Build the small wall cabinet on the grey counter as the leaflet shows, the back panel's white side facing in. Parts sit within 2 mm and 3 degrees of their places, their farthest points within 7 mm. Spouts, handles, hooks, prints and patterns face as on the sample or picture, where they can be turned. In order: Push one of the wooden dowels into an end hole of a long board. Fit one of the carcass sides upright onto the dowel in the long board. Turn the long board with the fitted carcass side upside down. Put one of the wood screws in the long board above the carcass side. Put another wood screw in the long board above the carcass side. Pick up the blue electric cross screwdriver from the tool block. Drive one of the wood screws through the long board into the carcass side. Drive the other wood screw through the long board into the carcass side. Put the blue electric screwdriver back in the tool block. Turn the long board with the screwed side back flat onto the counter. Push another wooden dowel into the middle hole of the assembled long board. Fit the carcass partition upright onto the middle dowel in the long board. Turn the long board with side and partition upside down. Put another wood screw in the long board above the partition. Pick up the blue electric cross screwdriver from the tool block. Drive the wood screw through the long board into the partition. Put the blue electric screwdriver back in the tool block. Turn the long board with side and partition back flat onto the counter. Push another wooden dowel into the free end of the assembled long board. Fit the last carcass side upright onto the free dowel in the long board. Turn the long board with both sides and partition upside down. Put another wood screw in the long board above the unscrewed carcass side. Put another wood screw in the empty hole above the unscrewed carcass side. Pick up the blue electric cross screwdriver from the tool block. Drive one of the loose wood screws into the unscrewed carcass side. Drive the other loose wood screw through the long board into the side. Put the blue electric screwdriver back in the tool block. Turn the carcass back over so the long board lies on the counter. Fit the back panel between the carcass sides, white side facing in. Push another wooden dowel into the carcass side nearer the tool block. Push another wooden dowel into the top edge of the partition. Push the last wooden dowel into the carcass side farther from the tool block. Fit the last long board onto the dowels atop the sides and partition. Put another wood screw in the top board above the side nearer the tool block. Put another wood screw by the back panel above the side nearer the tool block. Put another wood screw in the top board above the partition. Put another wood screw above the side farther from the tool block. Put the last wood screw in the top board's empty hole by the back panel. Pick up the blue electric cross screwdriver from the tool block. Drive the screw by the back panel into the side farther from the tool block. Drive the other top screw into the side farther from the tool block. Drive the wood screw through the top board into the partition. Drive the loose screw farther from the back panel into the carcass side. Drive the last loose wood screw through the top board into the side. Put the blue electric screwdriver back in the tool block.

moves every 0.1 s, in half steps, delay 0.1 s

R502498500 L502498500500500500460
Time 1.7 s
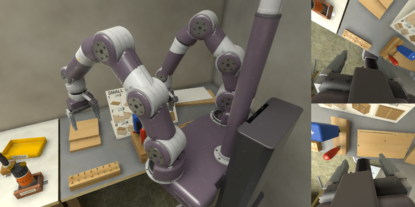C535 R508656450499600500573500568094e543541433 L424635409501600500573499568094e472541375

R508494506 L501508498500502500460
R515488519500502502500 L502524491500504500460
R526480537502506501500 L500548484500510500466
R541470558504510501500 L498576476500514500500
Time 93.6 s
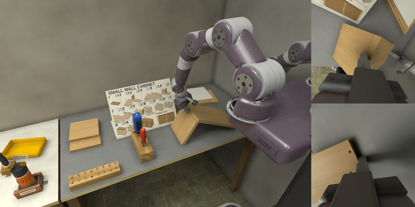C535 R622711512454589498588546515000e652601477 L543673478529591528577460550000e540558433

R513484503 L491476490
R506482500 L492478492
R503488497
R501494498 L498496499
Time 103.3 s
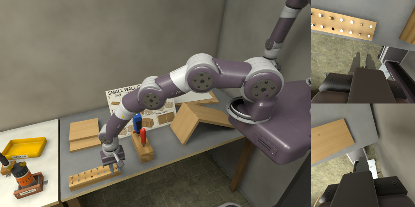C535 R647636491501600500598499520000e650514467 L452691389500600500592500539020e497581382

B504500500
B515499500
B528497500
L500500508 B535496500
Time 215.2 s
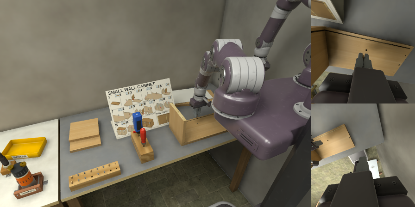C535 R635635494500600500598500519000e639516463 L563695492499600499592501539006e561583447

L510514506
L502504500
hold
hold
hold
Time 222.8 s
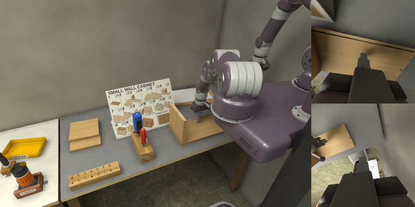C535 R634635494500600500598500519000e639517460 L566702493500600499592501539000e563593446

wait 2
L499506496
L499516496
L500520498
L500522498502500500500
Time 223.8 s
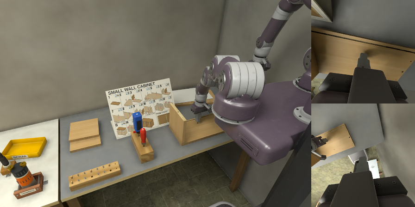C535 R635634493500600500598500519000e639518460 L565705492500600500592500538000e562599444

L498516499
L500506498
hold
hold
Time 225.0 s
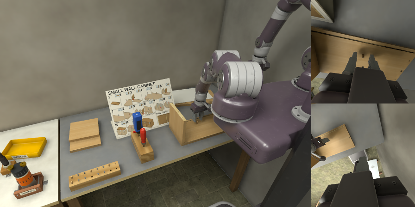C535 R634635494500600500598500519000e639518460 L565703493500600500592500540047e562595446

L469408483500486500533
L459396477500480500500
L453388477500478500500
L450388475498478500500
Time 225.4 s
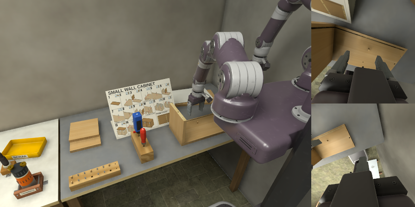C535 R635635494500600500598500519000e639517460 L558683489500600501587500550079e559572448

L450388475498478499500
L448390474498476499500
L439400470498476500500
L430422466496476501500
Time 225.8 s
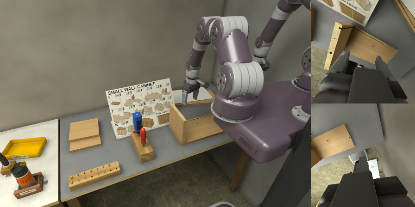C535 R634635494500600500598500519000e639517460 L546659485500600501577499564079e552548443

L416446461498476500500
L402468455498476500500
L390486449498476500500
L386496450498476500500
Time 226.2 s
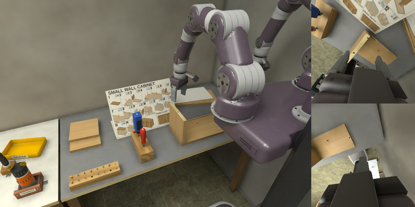C535 R634635494500600500598500519000e639518460 L524649476500600501563499578079e538536435

L383498447498476500500
L388498448500478500500
L395498452500480502500
L411500458499482502500
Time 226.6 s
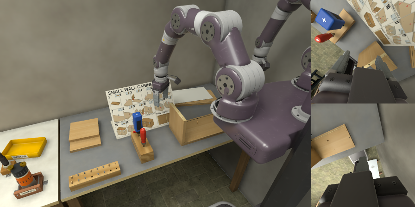C535 R634634494500600500598500519000e639517460 L503649467501600501551499586079e526536430

L434500469499486502500
L458498480499490502500
L479498489
hold
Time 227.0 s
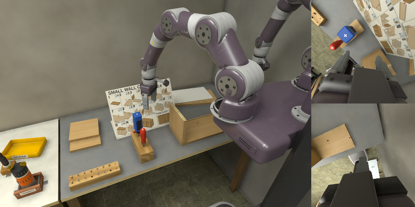C535 R634634494500600500598500519000e639517460 L490649462500600500542500591079e518538426

hold
hold
hold
L501498498
L504498499
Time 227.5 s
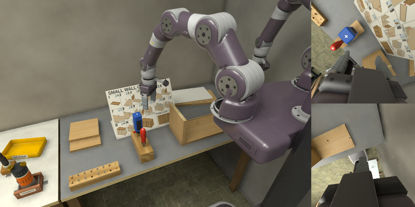C535 R634634494500600500598500519000e639517460 L490649461500600500542500591079e517538426

hold
hold
hold
B501502500
B503509500
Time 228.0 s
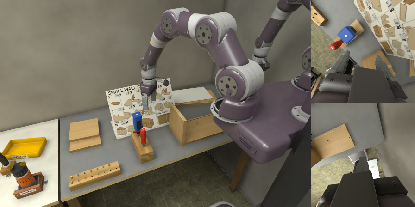C535 R634635494500600500598500519000e639517460 L490649462500600500542500591079e517538426

B506518500
B509528500
B512537500
B515545500
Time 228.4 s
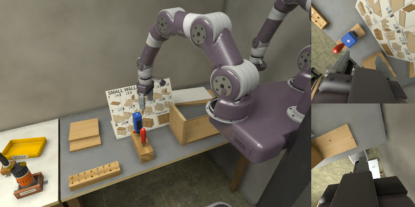C535 R628635493499600500598501519000e631518459 L484649461499600500542501591079e510538426

B518552500
B520557500
B521560500
B521562501
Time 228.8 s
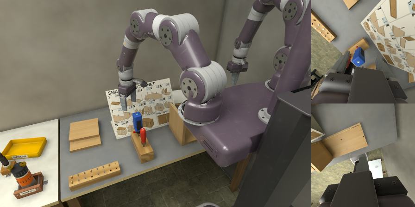C535 R604635492500600500598500519000e608518457 L460649459500600500542500591079e487538424

B521565501
B521564500
B521562500
B520558500
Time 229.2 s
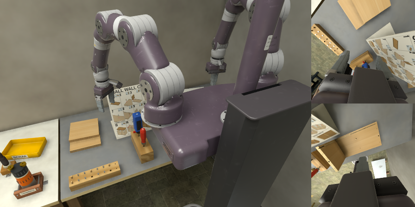C535 R574635489500600500598500519000e579517455 L430649457500600500542500591079e458538421

B518554500
B516547500
B514540500
B511531500
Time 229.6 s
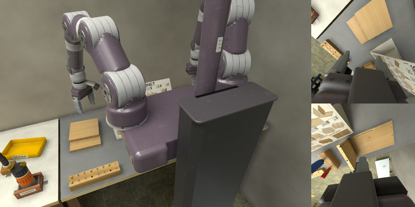C535 R549634487500600500598500519000e554517453 L405649455500600500542500591079e433538419

B507523500
B504513500
hold
hold
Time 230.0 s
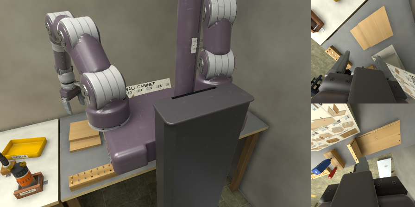C535 R538634486500600500598500519000e544517452 L394649454500600500542500591079e422538419

hold
hold
hold
hold
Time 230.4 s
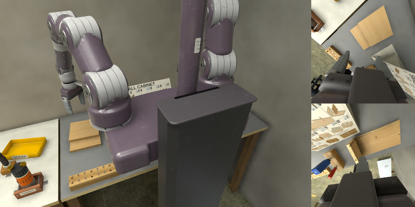C535 R539635487500600500598500519000e543517452 L395649454500600500542500591079e422538419

hold
hold
hold
L500512502
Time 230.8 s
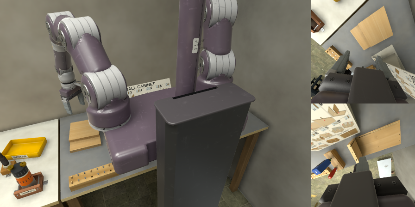C535 R538634487500600500598500519000e543517452 L394649454500600500542500591079e422538419

L498532507
L491560515
L489584521
L488604526
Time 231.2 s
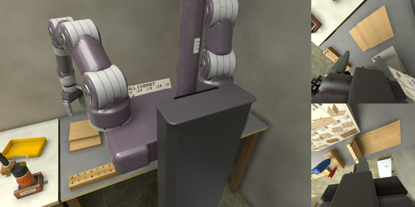C535 R538634487500600500598500519000e543517452 L393656456500600500542500591079e420545421

L486612528502502501500
L488606526502502501500
L491590523
L494560516
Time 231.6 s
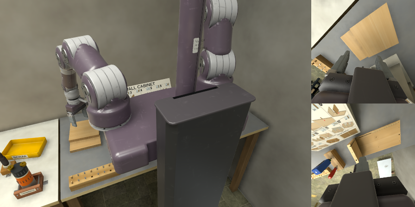C535 R538635487500600500598500519000e543517452 L390680462501600499543501590079e418570426

L498538509
L499514502
hold
L500498500
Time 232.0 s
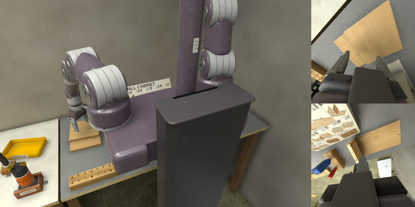C535 R538634487500600500598500519000e543517452 L389689465500600500543500590079e418581426

hold
hold
L501498498
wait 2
L501510496
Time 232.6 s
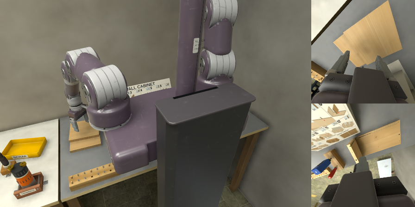C535 R538635487500600500598500519000e543517452 L389690465500600500543500590079e418581426

L501524496
L500538494
L500548494
L500548494
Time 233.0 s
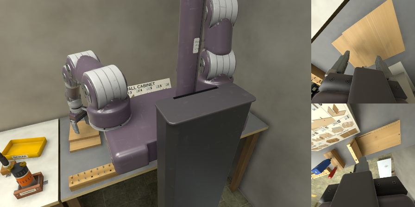C535 R538634487500600500598500519000e543517452 L389695464500600500543500590079e418587425

L502542493
L501530496
L501520498
L502514500
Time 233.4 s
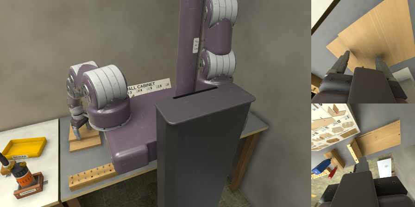C535 R538634487500600500598500519000e543517452 L389704463500600500543500590079e420599422

L501510498
L503510495
hold
hold
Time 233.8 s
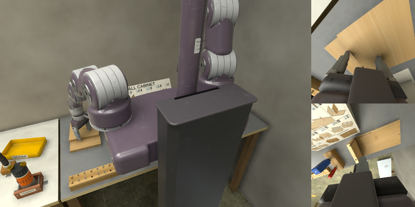C535 R539634486500600500598500519000e543518452 L389705464500600501543499590079e420602421

hold
L503510487498504500500
L505508478498510500500
L507508469498522499500
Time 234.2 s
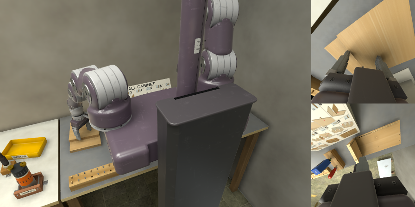C535 R539635487500600500598500519000e543518453 L389705463500600501544499590080e420602422

L506508467498534500500
L507508469498542500500
L506508474498544500500
L504508476498544500500
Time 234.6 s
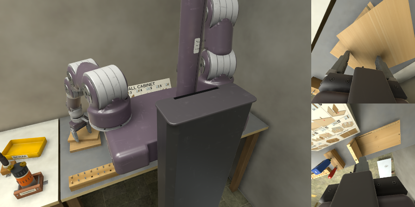C535 R539634486500600500598500519000e543518452 L389705459500600501563499577079e418596421

L504508476498546499500
L504508476498546500500
L507508478498546500500
L506508476498544500500
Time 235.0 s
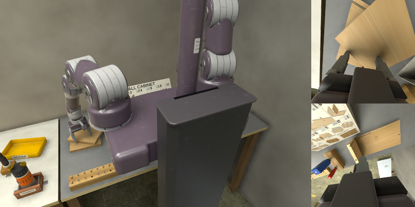C535 R539635487500600500598500519000e543518452 L390705455500600501586499552079e417593421

L504508476498544500500
L503508479498546500500
L505508478500546500500
L504508476500544500500
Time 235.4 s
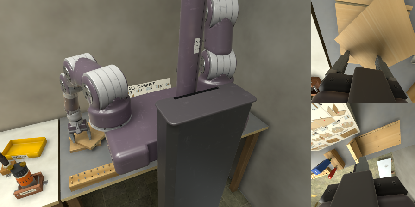C535 R539634487500600500598500519000e543518452 L390705451500600500598500520080e416591420

L504508476498544500500
L505508478498544500500
L505508478500544500500
L503506481500536500500
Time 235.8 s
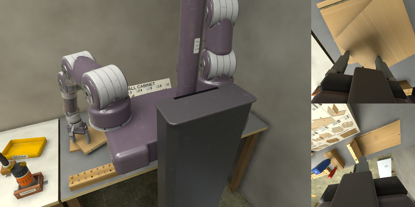C535 R538634486500600500598500519000e543518452 L390705447500600500599500487079e415589419

L502504485500526500500
L504492491500514500500
L503476495
L501452498
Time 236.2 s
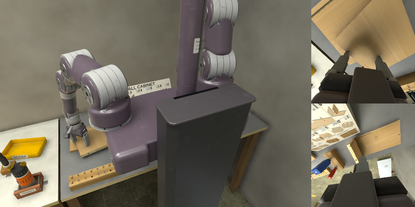C535 R538635487500600500598500519000e543518452 L391705445501600500594499467079e414587418

L501438498
L501446498
L503462497
L501480498
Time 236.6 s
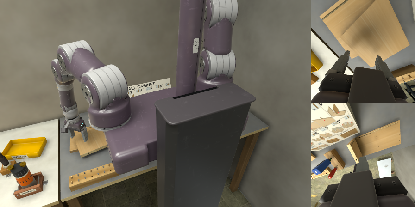C535 R538634487500600500598500519000e543517452 L390694445500600500594500467079e413576419

hold
hold
L502498500
hold
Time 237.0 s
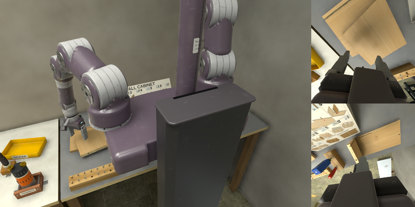C535 R538634487500600500598500519000e543517452 L390692445500600500594500467079e413573419

hold
hold
R486504493 L500498492502492500460
R468510487 L500496484507482496460
R443516479 L498492474512470491460e486492468
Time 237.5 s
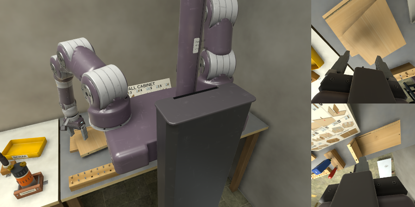C535 R537635486500600500598500519000e543518452 L391691444501600501595500469077e413573419

R419522475 L496490466515456486460
R400530470 L496488458518444481460
R388536466 L497488453519438479500
R386536467 L496486452518438475500
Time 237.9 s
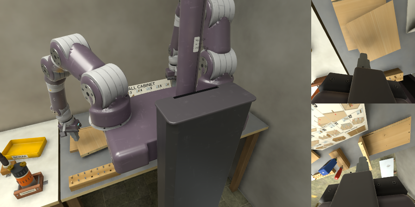C535 R520640482501600500598499519000e531521453 L390690438508599513600491500000e409570410

R385536469501498504500 L498486453517438471500
R384534472504494507500 L498486459514446472500
R384536472504492509500 L500488467511458477500
R382536472504490509500 L500490477508472483500
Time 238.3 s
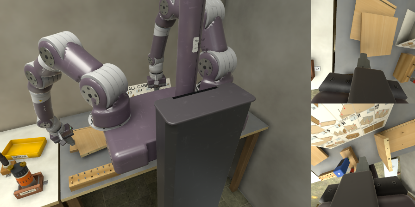C535 R495648475500600501598500521000e515529450 L388687428518593531587470540000e404570396

R382536472507490511500 L501494487504484491500
R382536474507490513500 L502496493501492496500
R384538474507488513500 L503498497
R391544468507488513500
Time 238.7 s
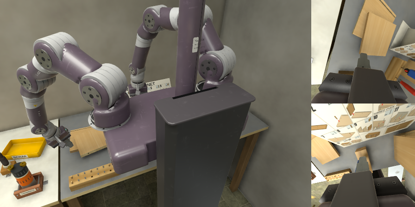C535 R469656470494600505596505528000e500540445 L388686425521591537577461551000e402570392

R400554463507488511500
R413568458507488511500
R424580453507490513500
R441578455507490511500
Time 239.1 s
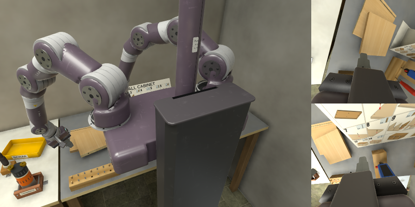C535 R446669462487599509593509537000e488555438 L388686425521591537577462551000e402570392

R455568460506490509500
R468548473506494507500
R483530482503496505500
R492510492
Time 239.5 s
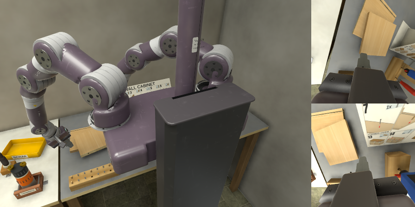C535 R435684454482597513590511543000e483571431 L388686425521591537577462551000e402570392

R499502496
hold
hold
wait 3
R502498501
